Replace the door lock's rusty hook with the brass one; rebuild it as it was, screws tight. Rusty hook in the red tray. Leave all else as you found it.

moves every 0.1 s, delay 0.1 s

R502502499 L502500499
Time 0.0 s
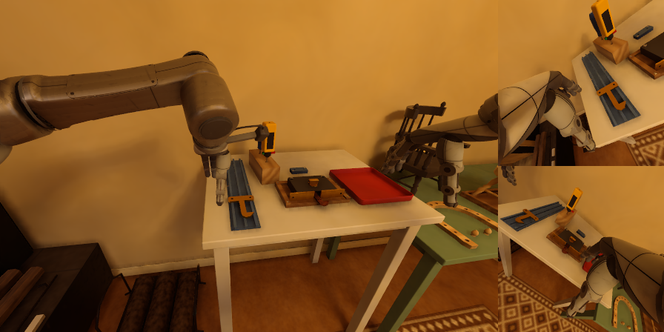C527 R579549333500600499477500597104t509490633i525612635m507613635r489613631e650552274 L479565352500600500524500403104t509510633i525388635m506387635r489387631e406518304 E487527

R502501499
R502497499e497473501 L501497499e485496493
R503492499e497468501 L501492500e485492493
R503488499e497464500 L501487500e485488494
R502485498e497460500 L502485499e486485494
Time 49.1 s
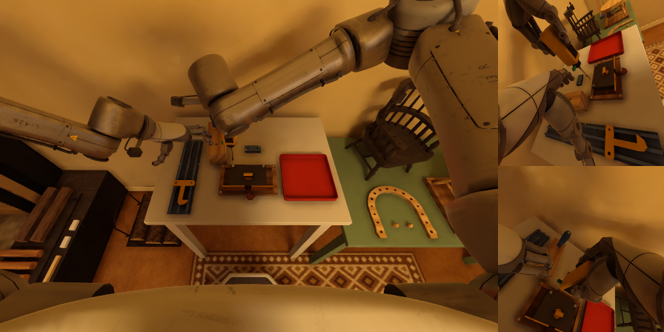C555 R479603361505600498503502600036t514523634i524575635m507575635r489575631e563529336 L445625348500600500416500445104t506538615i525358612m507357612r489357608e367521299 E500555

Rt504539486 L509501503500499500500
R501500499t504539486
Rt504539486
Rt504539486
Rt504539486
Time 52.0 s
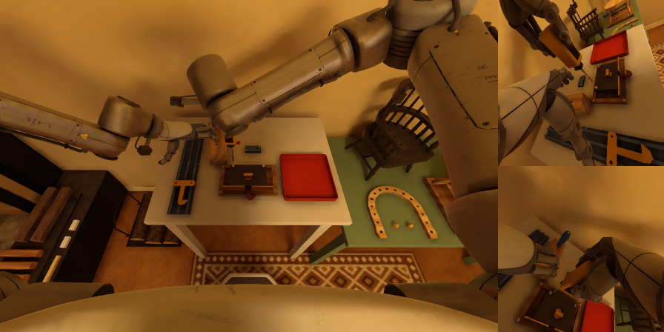C555 R479603360505600498503502600036t514523634i524575635m507575635r489575631e563529336 L448626350500600500417500444104t506538615i525357611m507357612r489357608e368523302 E500555

Rt504539486
Rt504539486 L501501498
Rt504539486 Lt500500501i499502503m500503502
Rt504539486 Lt500493506i496509511m499525509r499513507
Rt504539486 Lt501485512i494519518m498567503r497559511
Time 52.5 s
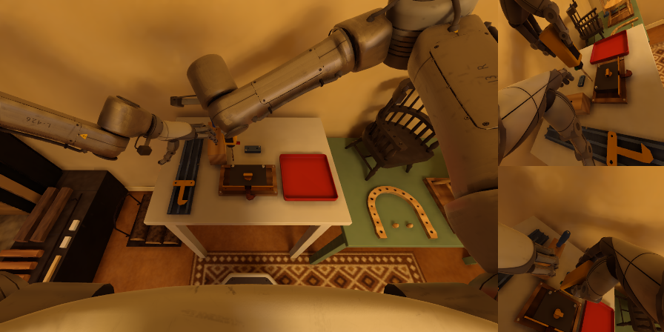C555 R479603360505600498503502600036t514523634i524575635m507575635r489575631e563529336 L448626350500600500417500444104t506537617i523360615m506364616r489360610e368523302 E500555

Rt504539486 Lt502476515i493526519m499585480r499590485
Rt504539486 Lt502480511i495519511m501566464r501579462
Rt504539486 Lt502486506i498514506m502530468r503540455
Rt504539486 Lm501508485
Rt504539486 Li500503501m501502493
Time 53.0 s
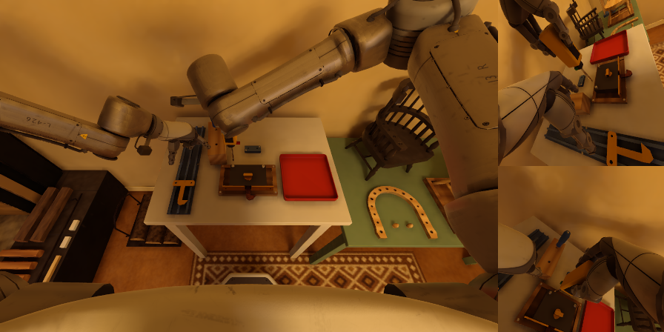C555 R479603360505600498503502600036t514523634i524575635m507575635r489575631e562529336 L448626350500600500417500444075t509511633i517387634m507452585r489456575e368523302 E500555

Rt504539486 Lm500501495r501501496
Rt504539486
Rt504539486
Rt504539486
Rt504539486
Rt504539486
Rt504539486
Rt504539486
Rt504539486 Lt501496501i500505502
R507499503t504539486 L505502497500498500500t501493501i500510502
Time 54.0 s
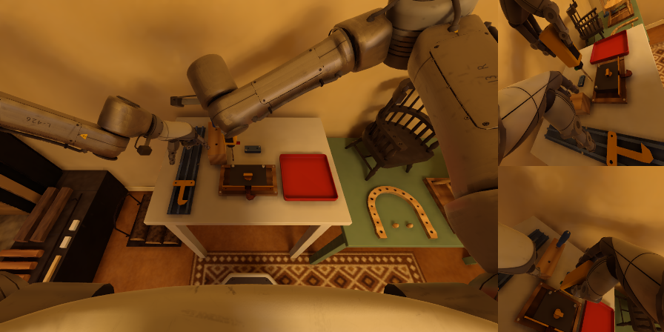C555 R479603360505600498503502600036t514523634i524575635m507575635r489575631e562529336 L448626350500600500417500444073t509509633i517388634m507453580r490457571e368523302 E500555

R515499509501499500500t504539486 L510504496500494500500t502490501i500512501
R527498518501497501500t504539486 L514506495501491500500t502489500i500512500
R536497524500496501500t504539486 L516507494501490500500t502490500i500509498
R543497529500495500500t504539486e540495491 L517507494500490500500t502490497i500509495
R545498530501495500500t504539486e543492488 L517508495500490500500t502490493i499509492
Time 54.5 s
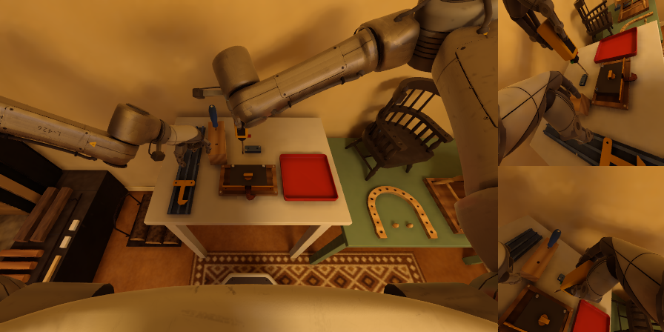C555 R492602371505600499498502600036t514523634i524575635m507575635r489575631e577530333 L454628348500600500426500432047t511493633i517408634m507453580r490457571e368530304 E500555

R547499530501493501500t504539486e543496486 L516508497500490500500t503490490i500510490
R548500528501490501500t504539486e545497483 L516508498501489500500t502490491i500510493
R548502524501486500500t504539486e544498481 L517507498501489500500t502490494i501510496
R548504520501483500500t504539486e542498479 L518507498500490500500t502491498i501510499
R545505516500482500500t504539486e538498479 L518507499500490500500i501506500
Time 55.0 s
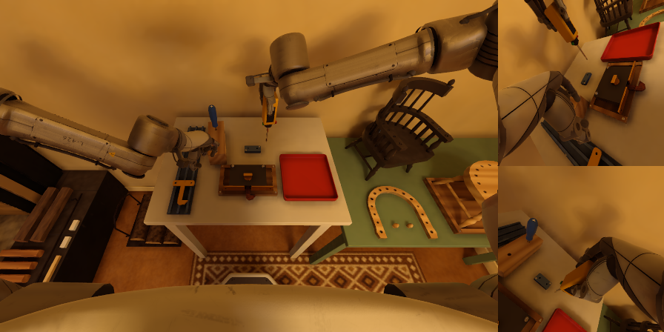C555 R516603385504600501477500597036t514523634i524575635m507575635r489575631e600530325 L463631348500600500441500420022t515477622i517424624m507453580r490457571e373538310 E500555

R542507513500481500500t504539486e532496480 L518508499500489500500i501505500
R540507512501481500500t504539486e527494481 L518508498501489500500t500497500
R539507511500481500500t504539486e522493483 L517507498501490500500t501496500i500502500
R539507511500481500500t504539486e515488486 L517508497500490500500t500499500
R539507511500481500500t504539486 L517508496500490500500t500497499i500504499r500500499
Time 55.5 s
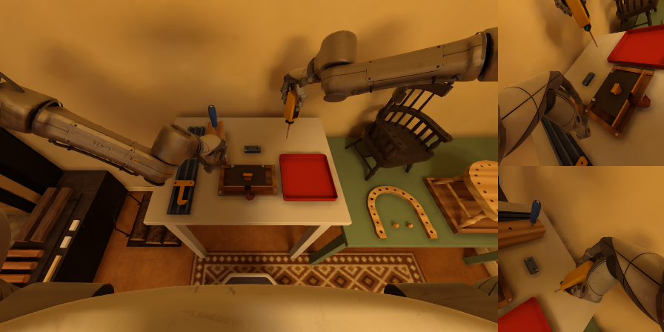C555 R537607392504600502445501584036t514523634i524575635m507575635r489575631e614529315 L471635348500600500457500410015t516472622i518428624m507453580r490457571e381545318 E500555

R540506512500481500500t504539486 L516508495501489501500t500498500i500500499r499500500e523507516
R540506512500481500500t504539486 L515508494501489501500i500499500e524506515
R538506512501481500500t504539486 L515509495500490500500i500499500
R537506511501481499500t504539486 L515509496500490500500
R535508509500482499500t504539486 L515510496500489500500
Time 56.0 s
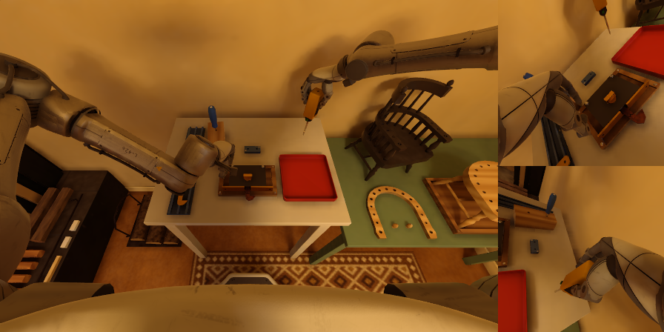C555 R558611399503600503421500561036t514523634i524575635m507575635r489575631e617529312 L479640346500600500475500403013t516470622i518429623m507453580r489457571e393553325 E500555

R532505508500483499500t504539486 L516508498500489500500
R525504506500486500500t504539486 L516508499500490500500
R517502504500490500500t504539486 L515508501501490500500e525506510
R508501501t504539486 L515509502501489500500
Rt504539486 L516509502501489500500
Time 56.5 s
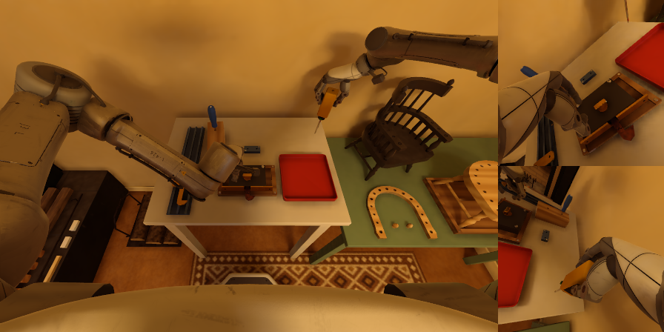C555 R569613403501600503410500543036t514523634i524575635m507575635r489575631e618539312 L488643346500600500494500400013t516470622i518429623m507453580r489457571e405560330 E500555

Rt504539486 L516508502500490500500
Rt504539486 L515509502500490500500
Rt504539486 L512515502500492500500e521508504
Rt504539486 L508522501501495500500
Rt504539486 L503522500501497500500
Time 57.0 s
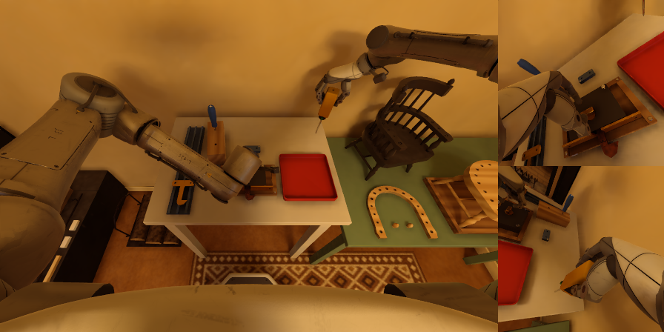C555 R569613403502600503410500543036t514523634i524575635m507575635r489575631e618539313 L495650348500600500509500400013t516470622i518429623m507453580r489457571e416567332 E500555

Rt504539486 L500518499
Rt504539486 L498510499500500500500
Rt504539486 L498505498
Rt504539486
Rt504539486
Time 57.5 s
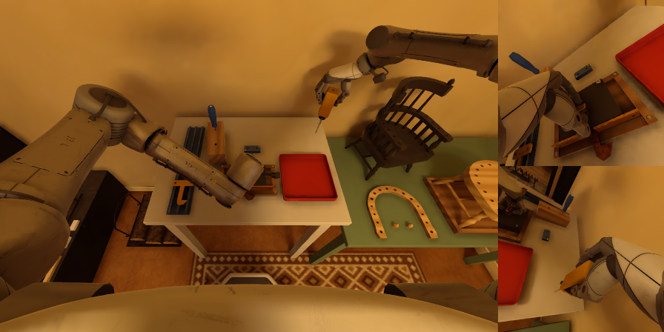C555 R569613403502600503410500543036t514523634i524575635m507575635r489575631e618539313 L495655348499600500510500401013t516470622i518429623m507453580r489457571e417571331 E500555

Rt504539486 L500500499
Rt504539486
Rt504539486
Rt504539486
R498499498t504539486 L498500499
R496498498t504539486 L496500499
Rt504539486
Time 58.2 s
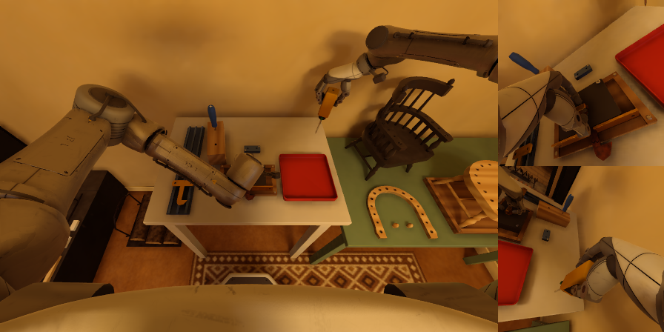C555 R569613403502600503410500543036t514523634i524575635m507575635r489575631e618539313 L495655348499600500510500401013t516470622i518429623m507453580r489457571e417571331 E500555

Rt504539486
Rt504539486
Rt503539486
Rt503539486 Lt500499500
Rt503539486 Lt501495500i500504500
Rt503540486
Rt503540486 Lt501495500i500504500
Rt503539486 Lt501495500i501505500
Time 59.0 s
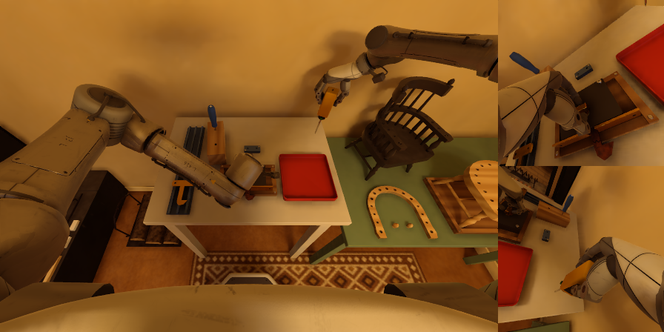C555 R569613403502600503410500543036t514523634i524575635m507575635r489575631e618538313 L495655348499600500510500401008t517466622i518431623m507453580r489457571e416571331 E500555

Rt503539486 Lt501495500
Rt503539486 Lt501495500i501505500
Rt503539486 Lt500500499i500505500
Rt503539486 Lt500497499i500502499
Rt503539486 Lt501487495i502511494m500500498r501500498
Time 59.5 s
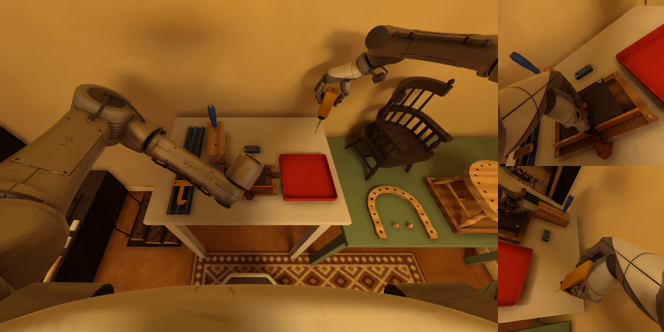C555 R569613403502600503410500543036t514523634i524575635m507575635r489575631e618538313 L495655348499600500510500401001t518462622i519437624m507453580r489457571e416571331 E500555

Rt503539486 Lt503477490i504519488m500500496r501500497
Rt503539486 Lt503473487i505523485r500500497
Rt503539486 Lt503474487m500500497r500500497
Rt503539486 Lt503474487i505523485m500500497r500500497
Rt503539486 Lt503474487m500500497r500500497
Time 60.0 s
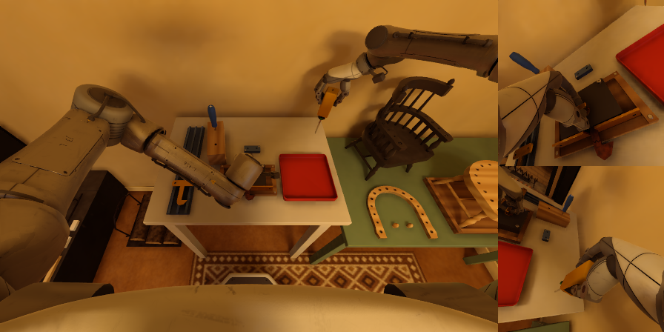C555 R569613403502600503410500543036t514523634i524575635m507575635r489575631e618538313 L495655348499600500510500401000t518460622i519437623m507453575r489457567e416571331 E500555

Rt503539486 L499499499501500500500t503474487m500500497r500500497
Rt503539486 L499497499503500501500t503474487m500500497r500499497
Rt503539486 L499496499504500502500t503474487i505524485m500500497r500499497
Rt503539486 L500495499503500503500t503475488m500500497r500499497
Rt503539486 L500495498502500505500t503475488m500499498r500499498
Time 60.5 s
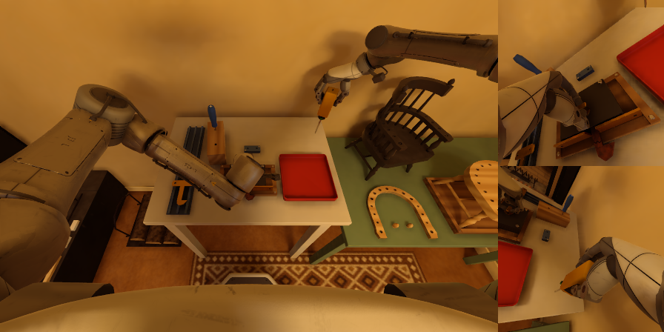C555 R569613403502600503410500543036t514523634i524575635m507575635r489575631e618538313 L495654347497600504510504401000t518459622i519437623m507453570r489455562e418571331 E500555

Rt503539486 L500495498501500507500t503475487m500499498e515487506
Rt503539486 L500496499501500507500t503475487m500499499r500498499
Rt503539486 L501496499501500506500t503475487m500499499
Rt503539486 Lt503475487
Rt503540486 L499498499500500501500t503475487
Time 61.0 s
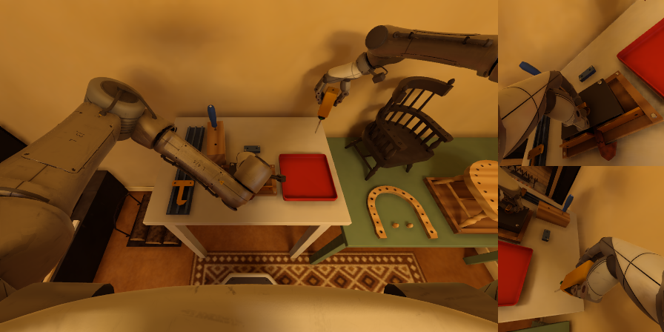C555 R569613403502600503410500543036t514523634i524575635m507575635r489575631e618538313 L495652347487599505510506401000t518459622i519437623m507451568r489453560e424569333 E500555

Rt503540486 L498499499500500498500t503475487
Rt503539486 L498498499500500496500t502475487
Rt503539486 L497497499500500494500t502475487
Rt503539486 L497496499501500493500t502475487
Rt503539486 L498496499501500493500t502475487
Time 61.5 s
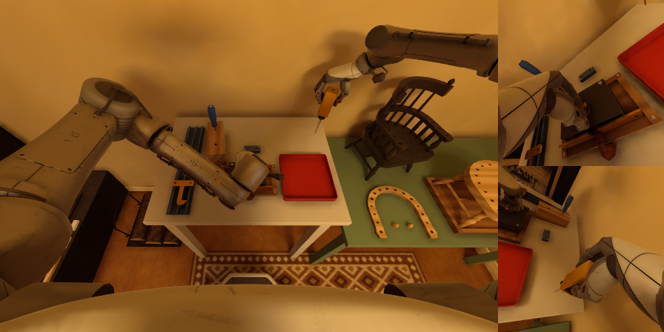C555 R569613403502600503410500543036t514523634i524575635m507575635r489575631e618538313 L494651348494600504510505401000t518459622i519437623m507451568r489453560e419569332 E500555

Rt503540486 L499497499500500494500t502475487
Rt503540486 L499498499t502475487
Rt503539486 Lt502475487
Rt503539486 Lt502475487
Rt503539486 Lt502475487
Rt503540486 Lt502475487i505524484
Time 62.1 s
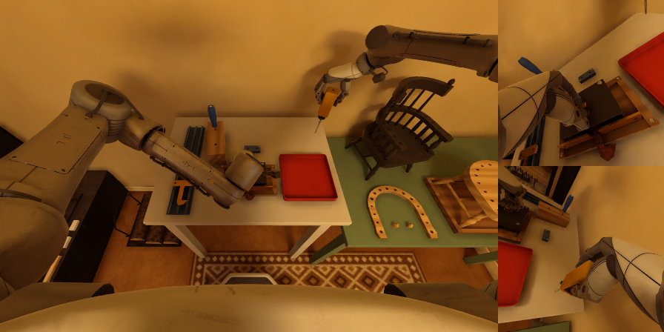C555 R569613403502600503410500543036t514523634i524575635m507575635r489575631e618538313 L495651348499600504510504401000t518459622i519437623m507451568r489453560e416569331 E500555

Rt503540486 Lt502475487
Rt503539486 Lt502475487
Rt503539486 Lt502475488
Rt503539486 Lt502475488
Rt503540486 L499495499t502475488
Rt503540486 L499489499t502475487e498485503
Rt503539486 L501483502501501500500t502475487e499480504
Rt503539486 L505480507501502500500t502475488e501477505
Rt503539486 L514485519501505500500t502475488e507481505
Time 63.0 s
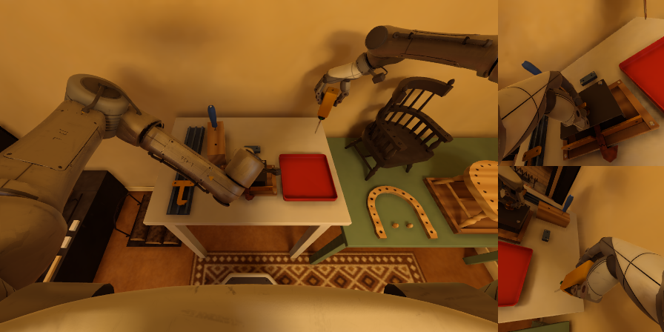C555 R569613403502600503410500543036t514523634i524575635m507575635r489575631e618539313 L496645349499600505509505401000t518459622i519437623m507451568r489453560e417565332 E500555

Rt503540486 L524495532501508500500t502475488e513487505
Rt503540486 L529502539500509500500t502475488e518491505
Rt503540486 L531504542501510499500t502475488e522492505
Rt503539486 L531503542501510499500t502475488e522493504
Rt503539486 L530504541501510499500t502475488e526494504
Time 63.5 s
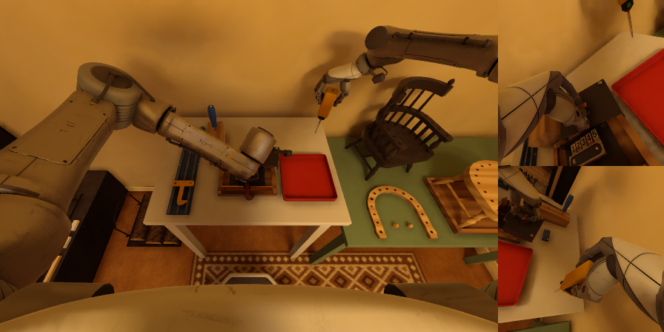C555 R569613403502600503410500543036t514523634i524575635m507575635r489575631e618539312 L510646369499600504493504400000t518459622i519437623m507451568r489453560e427562334 E500555

Rt503539486 L531503542502511499500t502475488e528497503
Rt503540486 L531503542502511499500t502475488e531500502
Rt503540486 L531503542502510499500t502475488e533502500
Rt503539486 L530505541501510499500t502475488e537504499
Rt503539486 L527508538502510499500t502475488e537508497
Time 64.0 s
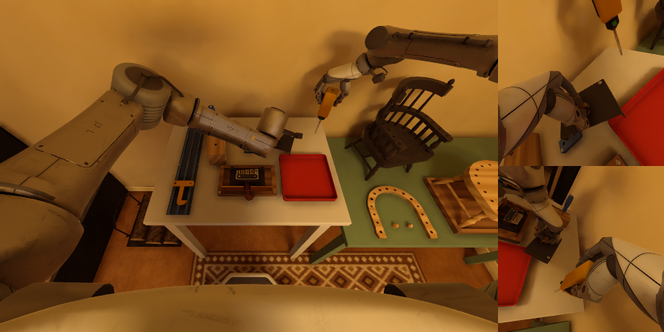C555 R569613402502600503410500543036t514523634i524575635m507575635r489575631e618538312 L527649391500600505475504403000t518459622i519437623m507451568r489453560e443563334 E500555

R498499498t503540486 L523513532502508499500t502475488e536513494
Rt503540486 L515517520502505499500t502475488e528517493
Rt503540486 L506520507t502475488e518517494
Rt503539486 L499518500t502475488
Rt503539486 L498513498t502475488
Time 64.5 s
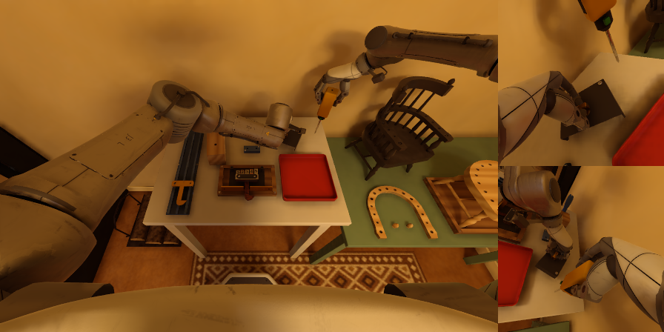C555 R568613402502600503410500543036t514523634i524575635m507575635r489575631e618538312 L533657400501600505468505406000t518459622i519437623m507451568r489453560e454572331 E500555

Rt503540486 L498506498t502475488
Rt503540486 L499502498t502475488
Rt503540486 Lt502475488
Rt503539486 Lt502475488
Rt503539486 Lt502475488
Rt503540486 Lt502475488
Rt503540486 L499501499t502478490i504521487
Rt503540486 L499500499t500491496i501510495
Rt503540486 L499499499t500501500i500500501
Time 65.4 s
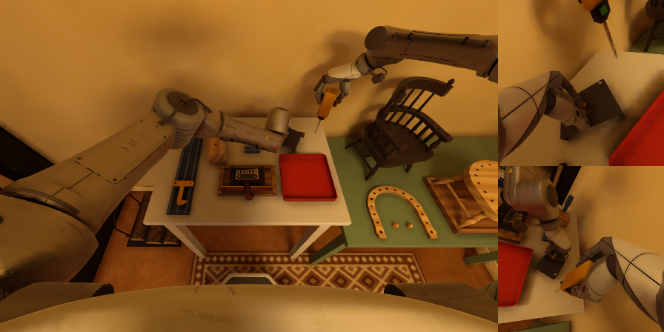C555 R568613403502600503410500543036t514523634i524575635m507575635r489575631e618538313 L534659401501600506468506406000t518459622i519437623m507451568r489453560e455574331 E500555

Rt503540486 L499498499i500499500
Rt503539486 L498496499
Rt503539486 L498490498t500500499i500499499
Rt503540486 L499484498t500501499i500498499
Rt503540486 L499481498t499507500i500494500m500501502r500501502
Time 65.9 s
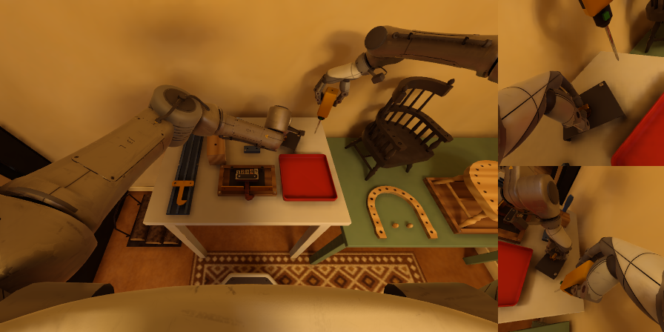C555 R568613402502600503410500543036t514523634i524575635m507575635r489575631e618538313 L533655401501600506468507406002t518462622i519435623m507451568r489453560e453571332 E500555

Rt503540486 L499483498t498510500i499491500m500501506r500502505
Rt503539486 L499488499r500501506
Rt503540486 Lt499505500m500500507r500501506
Rt503540486 Lm500500506r500501505
Rt503540486 Lm500501506r500502504
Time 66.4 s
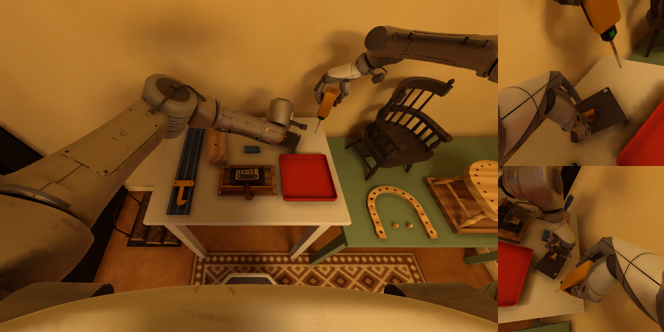C555 R568613403502600503410500543036t514523634i524575635m507575635r489575631e618538313 L534650401501600506468506406016t516471622i518426623m507453575r489455567e452567333 E500555

Rt503540486 Lr500501503
Rt503540486 Lt499502502i499497503m500500504
Rt503540486 Lt498510508i500486510m499497518
Rt503540486 Lt495524512i502472512m498477543
Rt503540486 Lt494532509i505471508m499454548
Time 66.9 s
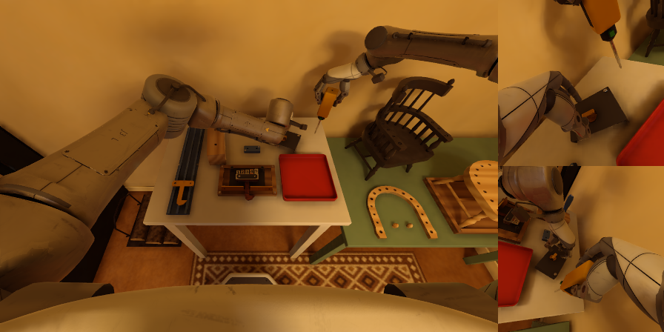C555 R568613403502600503410500543036t514523634i524575635m507575635r489575631e618538313 L534650401501600506468506406036t514482631i518410634m506450601r489456571e452567333 E500555

Rt503540486r501495499 Lt495527502i506481502m501444535
Rt503540486 Li506493500m502459514
Rt503539486 Lt499507498i504495499m501476502
Rt503539486
Rt503539486 Lt500501500
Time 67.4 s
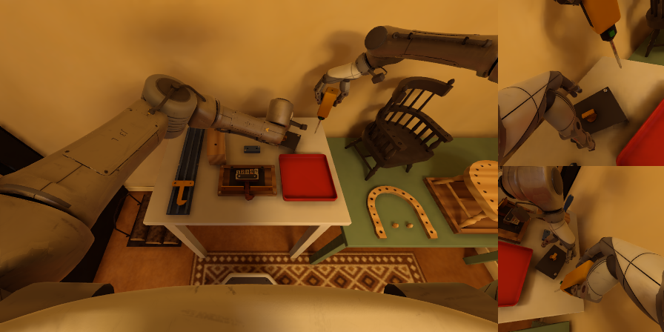C555 R568613403502600503410500543036t514523634i524575635m507575635r489575631e618538313 L534650401501600506468506406104t509510633i525389635m507389635r489456571e452567333 E500555

Rt503540486 Lt501496501i500501500m500501500
Rt503540486 L497495497500502500500t501495501i500504500m500504500e499488503
Rt503539486 L495488494500504500500t500491502i500503501
Rt503539486 L489489488500508500500t500499500i500501500m500501500
Rt503539486 L484495480500512500500i500501500m500501500
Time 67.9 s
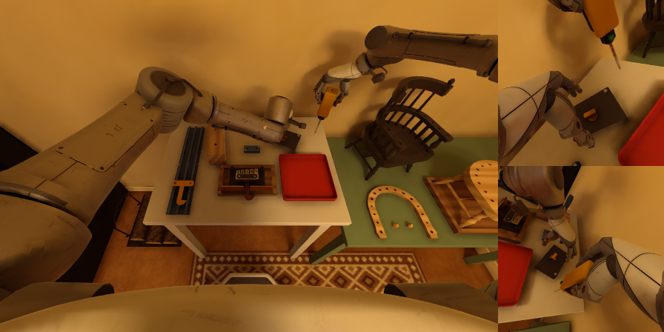C555 R568613402502600503410500543036t514523634i524575635m507575635r490575631e618538312 L532647398501600506462506408096t510503634i525391636m506392635r489456571e448563334 E500555

Rt503540486 L479501475499516500500t500502499
Rt503540486r500495499 L478503472499518501500
Rt503540486 L478503472499519501500
Rt503539486 L478503471498520500500e470484501
Rt503539486 L478503472498520500500e473480500
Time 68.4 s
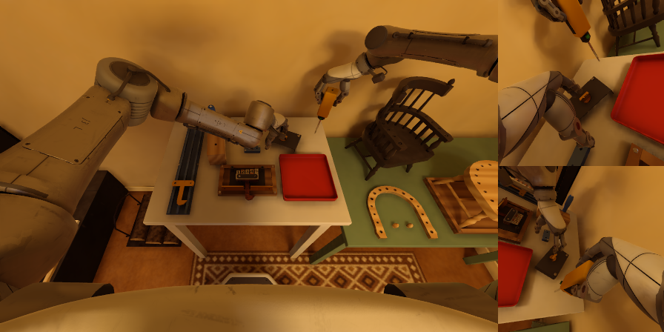C555 R568613403502600503410500543036t514523634i524575635m507575635r489575631e618538313 L522647385502600505435505424097t510505633i525392636m506392635r489456571e430559335 E500555

Rt503539486 L478503472499519500500
Rt503540486 L478503471499519501500
Rt503540486 L477503471498519501500
Rt503540486 L478503472498519501500
Rt503539486 L478503472499519500500
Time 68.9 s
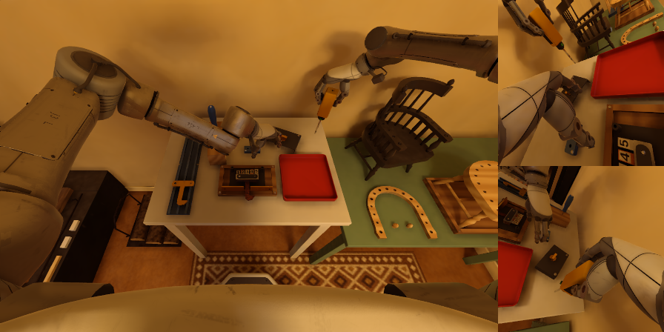C555 R568613403502600503410500543036t514523634i524575635m507575635r489575631e618539313 L512649373502600504415504447097t510505633i525392636m506392635r489456571e419555334 E500555

Rt503539486 L478503471499520500500
Rt503540486 L478503471498520501500
Rt503540486 L478503472498519501500
Rt503540486 L478503473499519501500
Rt503540486 L479505472499519500500
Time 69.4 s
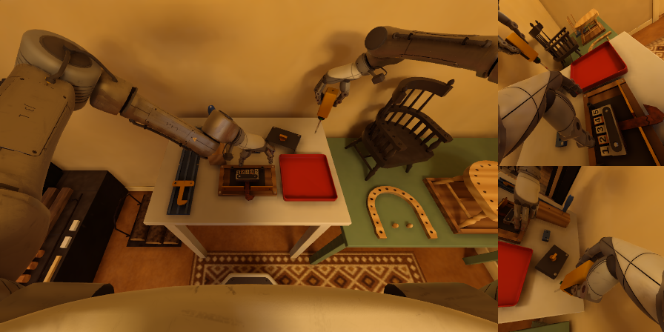C555 R569613403502600503410500543036t514523634i524575635m507575635r489575631e618539313 L501650357502600502402502482097t510505633i525392636m506392635r489456571e410547332 E500555

Rt503540486 L479508474499518501500
Rt503540486 L485517481499513501500
Rt503539486 L492526491
Rt503539486 L497527496499502500500
Rt503540486 L499521498
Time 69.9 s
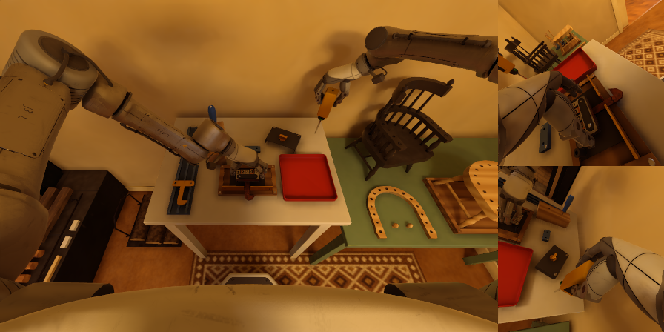C555 R569613403502600503410500543036t514523634i524575635m507575635r489575631e618539313 L495659350502600500400502500097t510505633i525392636m506392635r489456571e409551332 E500555

Rt503540486 L499512499
Rt503540486
Rt503540486
Rt503540486
Rt503540486 Lt500500501
Rt503540486 Lm501500501
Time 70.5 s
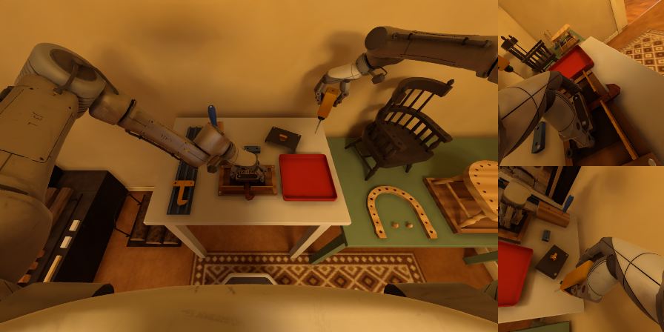C555 R569613403502600503410500543036t514523634i524575635m507575635r489575631e618539313 L495661350502600500400502500097t509506633i525392636m506393635r489456571e409553332 E500555

Rt503540486
Rt503540486 L499499498
Rt503540486 L499495498
Rt503540486 L499492499t500499500i500501500m500501500
Rt503540486 L499491499t500493501i500504501m499504500r500500498
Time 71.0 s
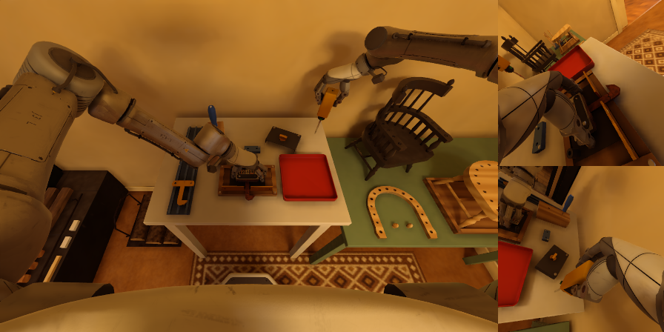C555 R569613403502600503410500543036t514523634i524575635m507575635r489575631e618539313 L495660349502600500400502500097t509505634i525392636m507392636r489456571e409551332 E500555

Rt504540486 L499494499t500487502i500506501m499507500r500500497
Rt504540486 Lt500503500i500499500m500499500r500500501
Rt504540486 Lt499505498r500500502
Rt504540486 Lt499507498
Rt504540486 Lt500503499
